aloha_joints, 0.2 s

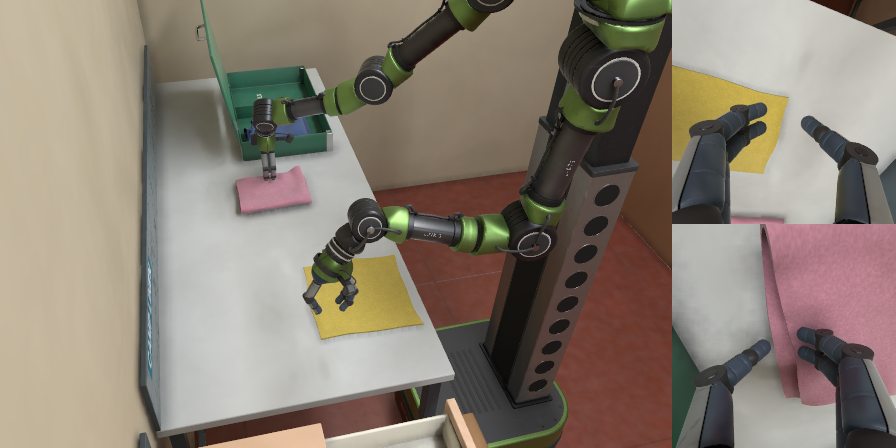R joints 27 36 35 -35 -61 -100, 586 -517 824, 1 12 -99, 4 99 12, 29, tips 0 -23 146, 12 22 147, -12 22 146. L joints -10 2 101 -15 -63 -158, 552 163 928, 5 1 -100, 98 17 5, 37, tips 0 28 146, 12 -27 147, -12 -27 147. Torso joints 737. Base. Camera 769 1068 1953, -19 -74 -65, -97 24 1
[-0.181, 0.040, 1.762, -0.264, -1.096, -2.758, 0.30, 0.000, 0.028, 0.146, 0.012, -0.027, 0.147, -0.012, -0.027, 0.147, 0.463, 0.635, 0.612, -0.605, -1.069, -1.739, 0.23, 0.000, -0.023, 0.146, 0.012, 0.022, 0.147, -0.012, 0.022, 0.146, 0.737, 0.000, 0.000, 0.000]

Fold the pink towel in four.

[-0.181, 0.042, 1.761, -0.264, -1.097, -2.757, 0.30, 0.000, 0.028, 0.146, 0.012, -0.027, 0.147, -0.012, -0.026, 0.147, 0.485, 0.689, 0.510, -0.545, -1.037, -1.765, 0.23, 0.000, -0.023, 0.145, 0.012, 0.022, 0.147, -0.012, 0.024, 0.147, 0.737, 0.000, 0.000, 0.000]
